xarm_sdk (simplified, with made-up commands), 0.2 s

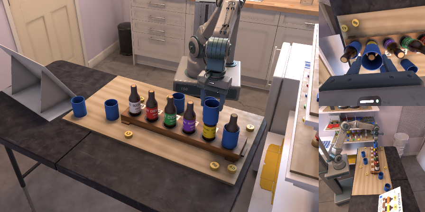R 608 93 203, 0 0 -100, -29 -96 -1, 58. Base. Camera 1541 107 851, -79 -18 -58, -21 98 -1
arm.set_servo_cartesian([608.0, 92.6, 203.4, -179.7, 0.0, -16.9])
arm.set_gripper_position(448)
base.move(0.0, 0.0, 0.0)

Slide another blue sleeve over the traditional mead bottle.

arm.set_servo_cartesian([607.4, 92.0, 171.3, -179.8, -0.5, -16.9])
arm.set_gripper_position(370)
base.move(0.0, -0.1, 0.0)
